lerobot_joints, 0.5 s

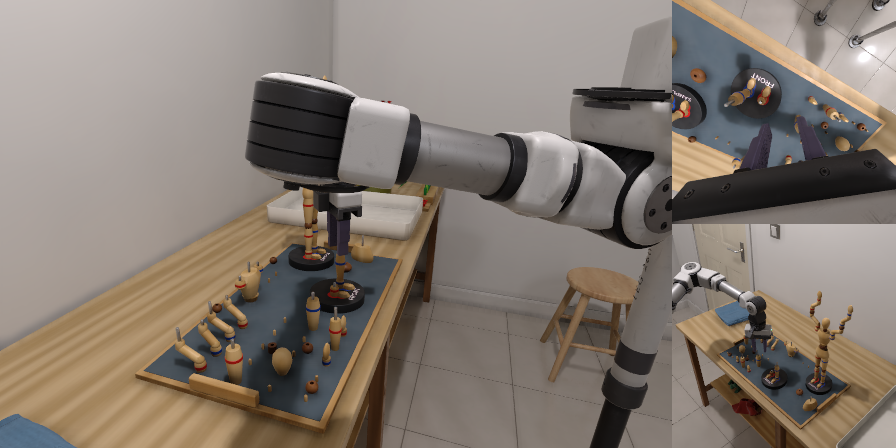R joints -35 101 92 118 81 81 56, 632 -183 175, 0 -3 -100, -67 75 -2, 36. Torso joints 670. Base. Camera 395 523 486, 30 -89 -34, -94 -33 1
{"j1.pos": -34.9, "j2.pos": 101.3, "j3.pos": 92.4, "j4.pos": 118.1, "j5.pos": 80.8, "j6.pos": 81.1, "j7.pos": 55.9, "grip.pos": 33, "t1.pos": 669.9, "forward.pos": 0.0, "left.pos": 0.0, "turn_left.pos": 0.0}

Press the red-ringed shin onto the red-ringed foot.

{"j1.pos": -50.2, "j2.pos": 100.2, "j3.pos": 97.8, "j4.pos": 128.9, "j5.pos": 86.1, "j6.pos": 76.9, "j7.pos": 43.4, "grip.pos": 33, "t1.pos": 669.9, "forward.pos": 0.0, "left.pos": 0.0, "turn_left.pos": 0.0}
